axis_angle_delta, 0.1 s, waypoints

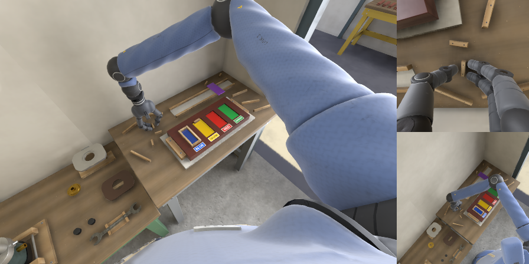R 759 94 24, 3 -12 -99, -22 97 -12, 19, tips 0 -22 177, 15 20 178, -15 19 178. Base. Head -13 53. Camera 130 -19 744, 58 -13 -80, -23 -97 0

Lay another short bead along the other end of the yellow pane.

position: 0.0 -0.1 -0.1; rotation: -0.37 -0.10 -0.92 0.5; gripper: 1.0; thumb: 0.0 0.5 0.0; index: 0.0 -0.4 0.0; middle: 0.0 -0.4 0.0
base: 0.0 0.0 0.0
head: 0.0 -0.1
